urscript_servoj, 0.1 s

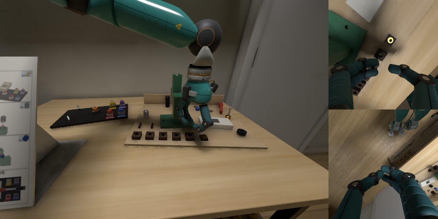R joints 98 91 -54 126 118 -102 -28, 332 -272 335, 0 1 -100, 0 100 1, 0, tips 0 -7 145, 12 3 146, -12 3 146. L joints 92 55 -90 101 -91 71 -50, 464 160 65, -1 1 -100, -42 -91 0, 19, tips 0 19 129, 12 -17 131, -12 -17 130. Torso joints 466. Base. Head 37 26. Camera 181 55 266, 72 54 -44, 60 -80 0
servoj([1.7118, 1.5955, -0.9372, 2.1929, 2.0652, -1.7745, -0.4860]) # right
rq_move(255) # right
set_thumb([0.000, -0.007, 0.145]) # right
set_index([0.012, 0.003, 0.146]) # right
set_middle([-0.012, 0.003, 0.146]) # right
servoj([1.6101, 0.9634, -1.5651, 1.7614, -1.5942, 1.2440, -0.8647]) # left
rq_move(217) # left
set_thumb([0.000, 0.019, 0.129]) # left
set_index([0.012, -0.017, 0.131]) # left
set_middle([-0.012, -0.017, 0.130]) # left
set_torso([0.466])
set_base([0.000, 0.000, 0.0000])
set_head([0.6445, 0.4543])

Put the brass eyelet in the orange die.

servoj([1.7152, 1.5977, -0.9342, 2.1942, 2.0684, -1.7757, -0.4845]) # right
set_thumb([0.000, -0.006, 0.145]) # right
set_index([0.012, 0.002, 0.146]) # right
set_middle([-0.012, 0.002, 0.146]) # right
servoj([1.5968, 0.8375, -1.5677, 1.5932, -1.5902, 1.2232, -0.9097]) # left
rq_move(216) # left
set_thumb([0.000, 0.018, 0.130]) # left
set_middle([-0.012, -0.017, 0.131]) # left
set_base([0.000, 0.000, 0.0005])
